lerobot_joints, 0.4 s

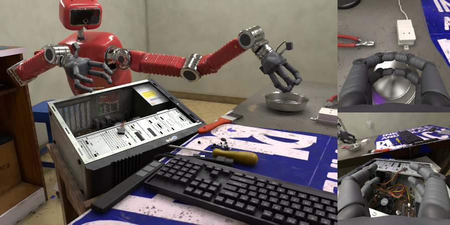R joints 107 -18 -66 67 67 -39 103, 584 410 867, 22 93 -31, 96 -27 -13, 70, tips 18 -43 146, 18 43 147, -18 43 147, -18 -43 147. L joints 33 83 48 48 -151 76 -76, 320 1023 830, 18 70 -69, 97 -25 0, 0, tips 18 8 130, 18 -5 130, -18 -8 131, -18 9 131. Torso joints 100. Camera 1417 1043 1104, -86 -39 -33, -41 91 -2
{"right_j1.pos": 107.3, "right_j2.pos": -18.0, "right_j3.pos": -66.0, "right_j4.pos": 67.2, "right_j5.pos": 67.2, "right_j6.pos": -39.3, "right_j7.pos": 103.1, "right_grip.pos": 56, "right_thumb_x.pos": 18.4, "right_thumb_y.pos": -43.4, "right_thumb_z.pos": 146.4, "right_index_x.pos": 18.4, "right_index_y.pos": 42.8, "right_index_z.pos": 146.7, "right_middle_x.pos": -18.4, "right_middle_y.pos": 42.8, "right_middle_z.pos": 146.7, "right_ring_x.pos": -18.4, "right_ring_y.pos": -42.8, "right_ring_z.pos": 146.7, "left_j1.pos": 32.8, "left_j2.pos": 82.7, "left_j3.pos": 47.6, "left_j4.pos": 47.6, "left_j5.pos": -151.1, "left_j6.pos": 76.4, "left_j7.pos": -76.3, "left_grip.pos": 0, "left_thumb_x.pos": 18.3, "left_thumb_y.pos": 7.7, "left_thumb_z.pos": 129.9, "left_index_x.pos": 18.4, "left_index_y.pos": -5.4, "left_index_z.pos": 130.2, "left_middle_x.pos": -18.4, "left_middle_y.pos": -7.6, "left_middle_z.pos": 130.6, "left_ring_x.pos": -18.4, "left_ring_y.pos": 8.8, "left_ring_z.pos": 130.8, "t1.pos": 100.3}

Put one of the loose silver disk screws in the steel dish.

{"right_j1.pos": 107.3, "right_j2.pos": -17.9, "right_j3.pos": -66.0, "right_j4.pos": 67.2, "right_j5.pos": 67.2, "right_j6.pos": -39.3, "right_j7.pos": 103.1, "right_grip.pos": 56, "right_thumb_x.pos": 18.4, "right_thumb_y.pos": -44.0, "right_thumb_z.pos": 146.9, "right_index_x.pos": 18.4, "right_index_y.pos": 42.9, "right_index_z.pos": 147.0, "right_middle_x.pos": -18.4, "right_middle_y.pos": 42.9, "right_middle_z.pos": 147.0, "right_ring_x.pos": -18.4, "right_ring_y.pos": -42.9, "right_ring_z.pos": 147.0, "left_j1.pos": 32.1, "left_j2.pos": 80.7, "left_j3.pos": 47.5, "left_j4.pos": 45.3, "left_j5.pos": -151.2, "left_j6.pos": 74.7, "left_j7.pos": -76.4, "left_grip.pos": 0, "left_thumb_x.pos": 18.3, "left_thumb_y.pos": 5.7, "left_thumb_z.pos": 129.2, "left_index_x.pos": 18.4, "left_index_y.pos": -3.4, "left_index_z.pos": 129.1, "left_middle_x.pos": -18.4, "left_middle_y.pos": -4.1, "left_middle_z.pos": 128.9, "left_ring_x.pos": -18.4, "left_ring_y.pos": 5.1, "left_ring_z.pos": 128.9, "t1.pos": 100.2}
